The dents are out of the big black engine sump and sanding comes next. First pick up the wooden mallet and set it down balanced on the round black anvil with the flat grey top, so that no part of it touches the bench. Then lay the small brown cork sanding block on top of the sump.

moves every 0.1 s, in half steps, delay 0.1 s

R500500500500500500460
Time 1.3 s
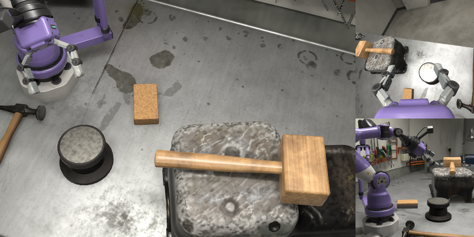C556 R451644360535557426409538487082

R503500498501502497460
R510500494502502495460
R525500488508506489500
R542500481513510479460
R554500477515512473500
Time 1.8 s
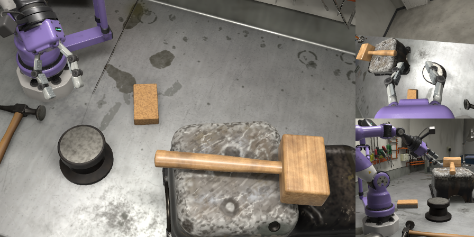C556 R456644358537558427412547493040

R560500476517514472500
R564502476518516471500
R564502476519516469500
R565500477519514469500
R565500477518514471500
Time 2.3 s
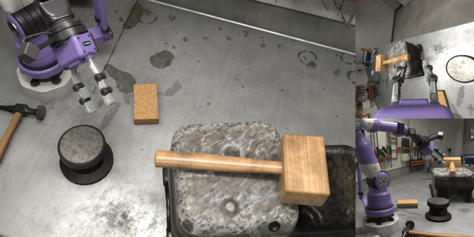C556 R474645351542560432428568515036

R565502477519516473500
R568504478521516472500
R567504481521516472500
R567504481521516472500
R569506480521516472500
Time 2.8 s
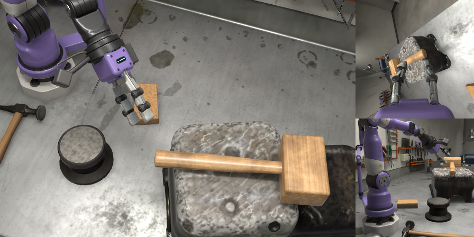C556 R492646344547561437451578539036

R570506482522516474500
R569506484523516476500
R569506484523516476500
R569508484522516474500
R570510486523516476500
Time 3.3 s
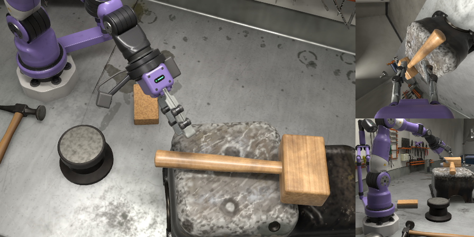C556 R511648340552563442477575562036

R571510488526516476500
R571510488526516476500
R571510488524518477500
R572510490524518477500
R567508492523516480500
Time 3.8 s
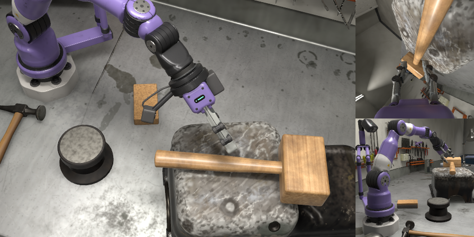C556 R531651336556565449503560580036

R558508493520514482500
R540506494514510488500
R521502497508504493500
R509500500503502496500
hold
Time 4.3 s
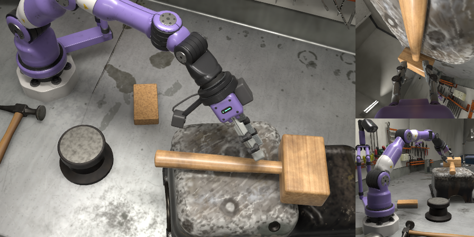C556 R540653335558565451515550585036

hold
R502500499
R503506498
R504514495501498497500
R510522490
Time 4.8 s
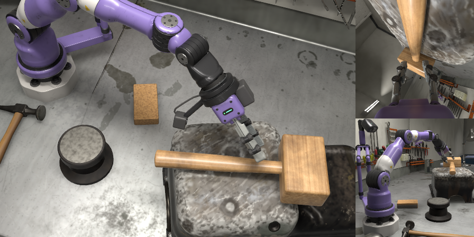C556 R541654334559564452515550585036

R517528486
R522528481
R522526481
R516518487
R508508493
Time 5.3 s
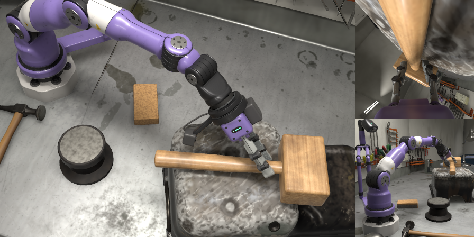C556 R546661330560564452515550586036

hold
hold
R500500500500500500464
hold
hold
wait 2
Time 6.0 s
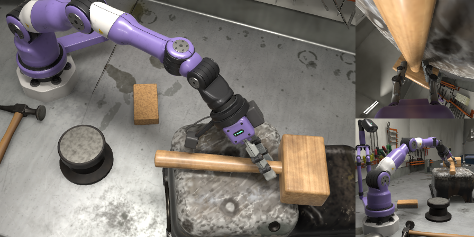C556 R546661330560564452515550585023

hold
hold
hold
R498500501500498500500
R493500504500492500500
R485500506500484500500
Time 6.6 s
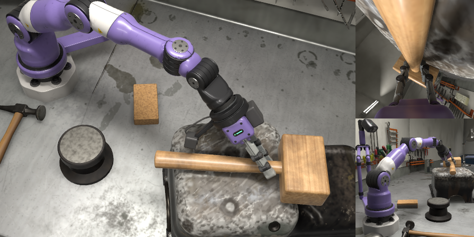C556 R545661330561564454513550586023

R478500510500476500500
R472500511501472502500
R468500513499470503500
R469500515501468502500
R471500514501468502500
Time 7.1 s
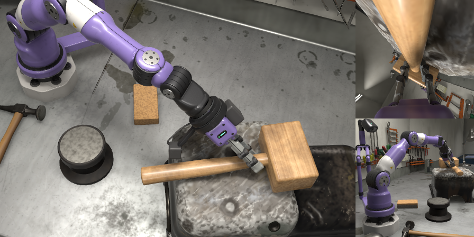C556 R538661334571564472489550586023

R473500513500468500500
R473500513500470500500
R473500513501470502500
R473500513501468502500
R474500515500468500500
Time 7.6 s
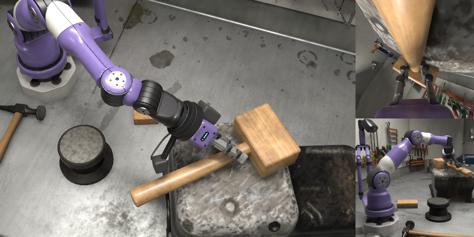C556 R531661337577564494464550579023

R474500515500468500500
R476500514501470502500
R478500510501474502500
R486500508500482500500
R493500504500492500513
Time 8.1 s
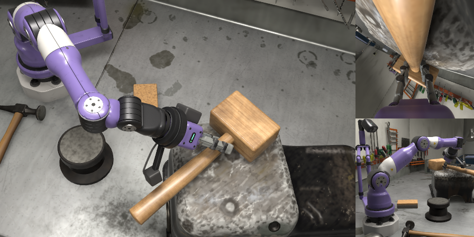C556 R524661341576564513445550567023

hold
R498500501
hold
hold
hold
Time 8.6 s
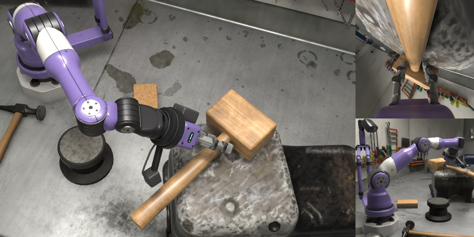C556 R524661341575564514445550567036

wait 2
R492492498
R482482496
R467468493
R457460492503502501540
R470460496506510503540
R491466500510520506540
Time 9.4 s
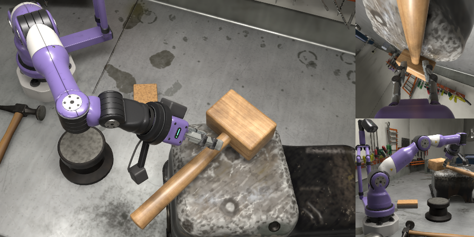C556 R516654340575564514446549568036

R506470506513526507540
R511472508514530508538
R516472507514532508500
R516472507515532506500
R514476508516532505500
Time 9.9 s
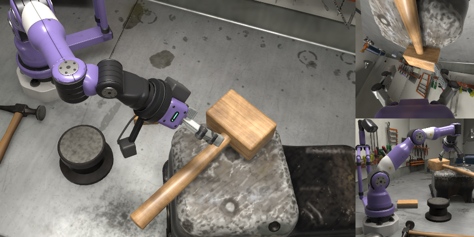C556 R519645341573569502464536586082

R514478508515534506500
R516480507515534506500
R514484508516532505500
R514488508515534503500
R515490510514534504500
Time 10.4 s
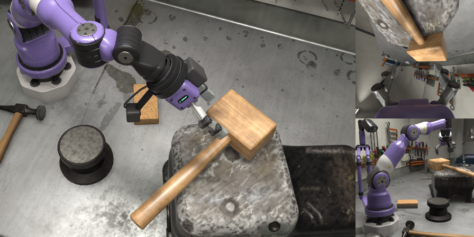C556 R523640343568572490492521597082

R515494510514534504500
R514498508514534501500
R514502508514534501500
R514506508514534501500
R514510508514534501500
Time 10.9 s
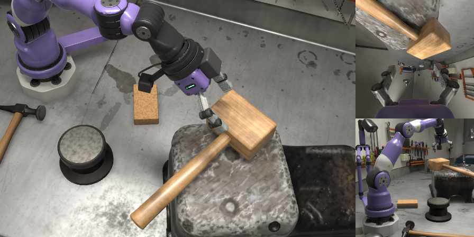C556 R526640346561576479524507597082

R515512510514534501500
R515514510513534499500
R514516508513534499500
R514520508513534499500
R513520511513534499500
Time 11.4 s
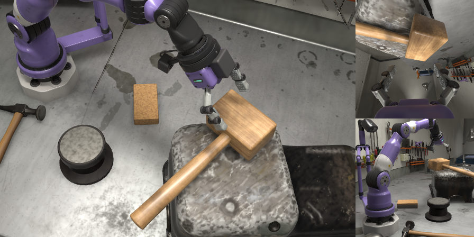C556 R530644348553580471554494584082

R512518509512530498500
R509516509511526499500
R506510503506518499500
R504506503502508499500
hold
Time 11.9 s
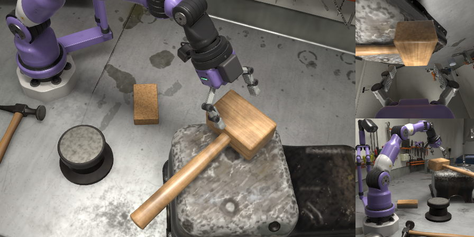C556 R533648350547582467572486568082

hold
hold
R504506500
R509516500
R515526494
R519534489
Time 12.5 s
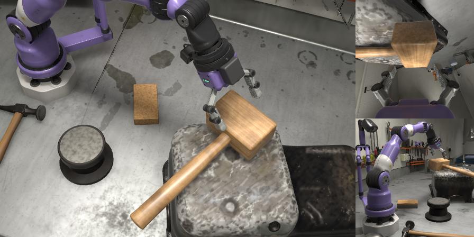C556 R534650350547582466572487568082

R520536487
R520534487
R515524489
R507512496
R502504499
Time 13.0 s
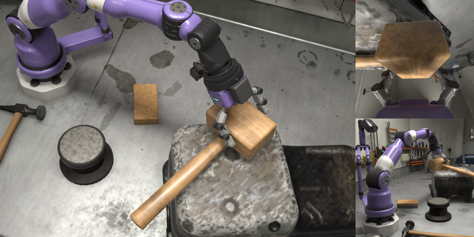C556 R539658347546582467572487568082

hold
hold
R500500500500500500460
R500500500500500500460
R500500500500500500460
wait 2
R500500500500500500460
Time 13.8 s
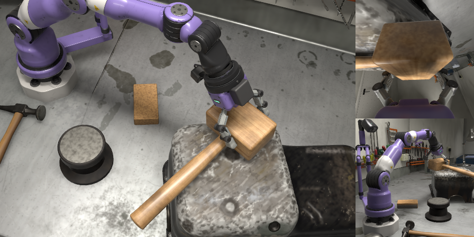C556 R539659347547582466572487568074

R500502500500500500490
R500502500500500500490
R500502500500500500490
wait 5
R500492500
R500480500
R497456499
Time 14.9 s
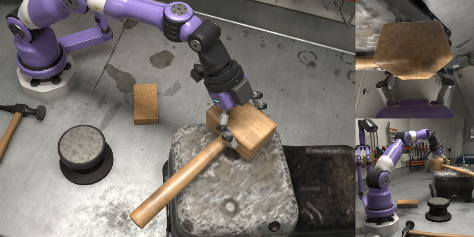C556 R539658347547582467572486568073

R489440501500496500500
R468448504500490500500
R444468506500484500500
R425484510502478499500
R412492515503474501500
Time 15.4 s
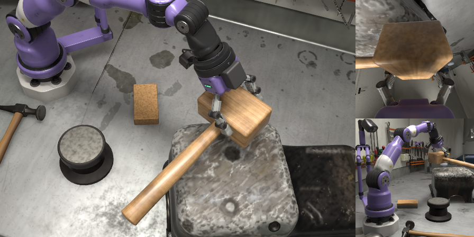C556 R530647348551581471565485574073

R407498518503472501500
R406504520501470502500
R408510524502470503500
R410516523502472503500
R411522525504472503500
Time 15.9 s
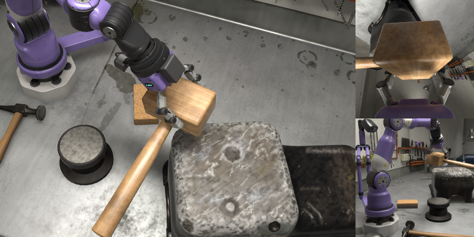C556 R506648354557581488543483589073

R410528527503472501500
R411536529501470502500
R414544530502470503500
R415550532502472503500
R413554533502472503500
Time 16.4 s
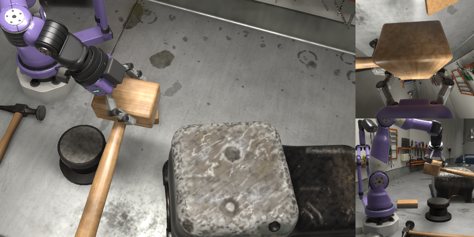C556 R482658362559581505517481597073

R416558533502472503500
R421560535502472503500
R435552532502476503500
R449542524502482503500
R468526513502488503500
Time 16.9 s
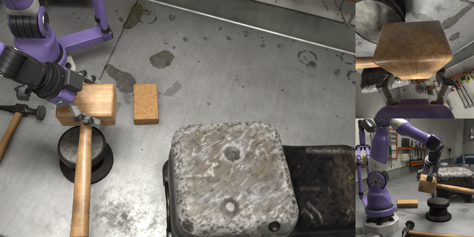C556 R462672371556580521494479598073

R485512506499494503500
hold
R498500501
R498498501
hold
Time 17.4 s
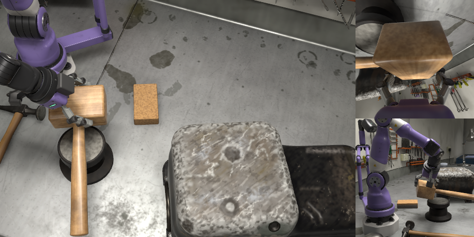C556 R459675372554581523490479597073

hold
R500506500
R498514501
R498518501
R497520499
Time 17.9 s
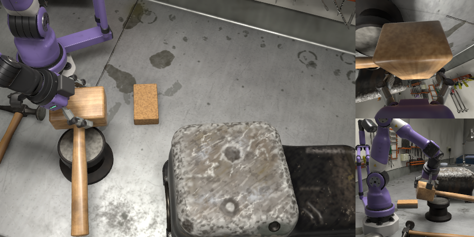C556 R458678372554581523490479597073

R497516499
R497506499
R500500500
R500500500
hold
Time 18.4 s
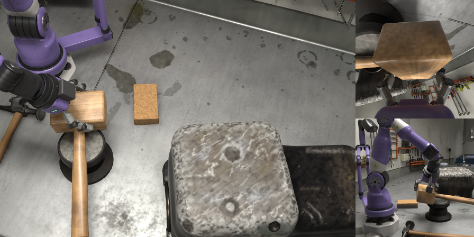C556 R458681372554581523490479597073

hold
R500500500500500500510
hold
hold
hold
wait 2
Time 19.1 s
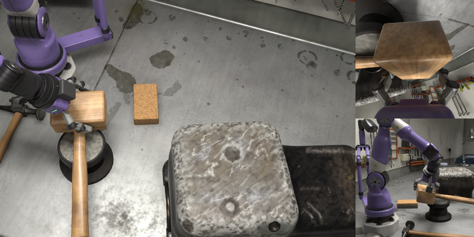C556 R458681372554581523490479597082

R497496499
R492488498
R483474491
R474456487500498500500
R478454489500492500500
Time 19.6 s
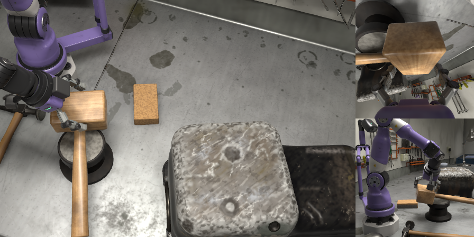C556 R454675371554581523490480597082

R495468498499484498500
R513482507499476498500
R526490510496468497500
R535494513496464497500
R536496514496464497500
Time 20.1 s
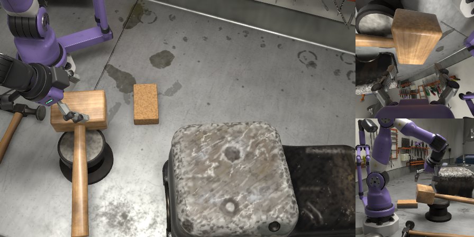C556 R458669372548582533466482592082

R534496515495464496500
R534498515495464496500
R537502516495464496500
R537504516497464495500
R535506517497464495500
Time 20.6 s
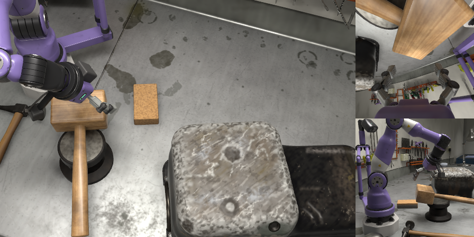C556 R468669376536582544436487576082

R535510517497464495500
R536514519497464495500
R534516520497466495500
R534520520497466495500
R534522520499464494500
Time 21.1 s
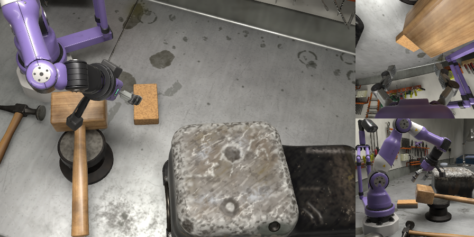C556 R478673382522582552414492550082

R534526520499464494500
R534528520499464494500
R534530520499464494500
R535532522499466494500
R531538522499466494500
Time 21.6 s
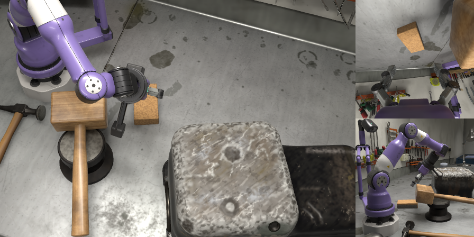C556 R487681387507582557402497517082

R523544517500468496500
R510552510500472496500
R494558501500480496500
R484548495499490498500
R487528493
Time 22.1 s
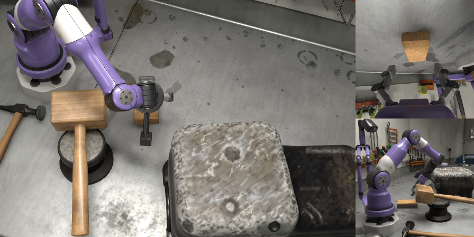C556 R488695390496582558400499495082

R494512497499500498500
R497504499
hold
hold
hold
R500508504
